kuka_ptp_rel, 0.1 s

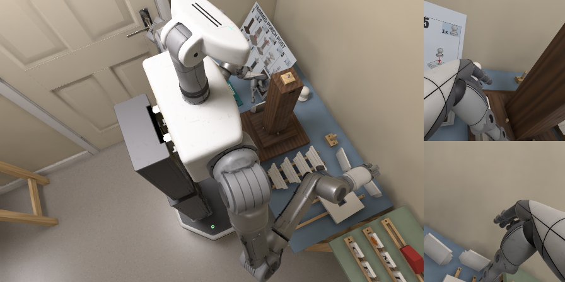R joints -7 30 -23 117 -10 -47 42, 542 -298 902, 37 0 -93, 93 1 37, 104, tips 9 -10 133, 25 112 135, 7 113 135, -11 113 131. L joints -4 54 -51 103 10 3 89, 417 216 807, -2 -81 -59, -100 0 4, 74, tips 9 10 133, 16 -112 134, 7 -47 80, -11 -44 71. Torso joints 853. Base. Camera -9 -349 1997, 8 36 -93, 92 -39 -8

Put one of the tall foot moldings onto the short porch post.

L: PTP_REL {A1 -0.02, A2 -0.01, A3 -0.03, A4 -0.07, A5 0.10, A6 0.19, A7 0.07}
L: GRIP(73.6)
